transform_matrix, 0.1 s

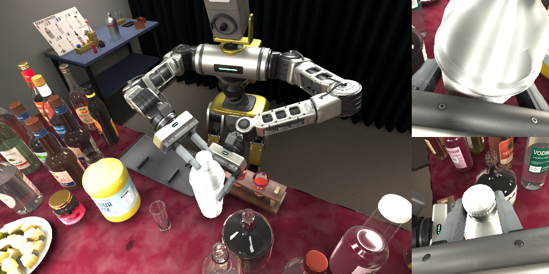R 595 80 234, 31 83 -47, 93 -36 -1, 38. L 602 82 122, 88 -31 -35, -33 -95 0, 85. Base. Camera 965 272 694, -66 -31 -68, -35 93 -9
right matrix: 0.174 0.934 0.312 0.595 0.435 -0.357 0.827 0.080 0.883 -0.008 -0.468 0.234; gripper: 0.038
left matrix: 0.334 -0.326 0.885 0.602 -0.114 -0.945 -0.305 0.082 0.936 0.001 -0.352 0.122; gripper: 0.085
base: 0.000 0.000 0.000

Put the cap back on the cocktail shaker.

right matrix: 0.189 0.934 0.303 0.596 0.464 -0.357 0.810 0.080 0.865 -0.013 -0.501 0.218; gripper: 0.029
left matrix: 0.339 -0.325 0.883 0.603 -0.112 -0.946 -0.305 0.082 0.934 0.005 -0.357 0.121; gripper: 0.075
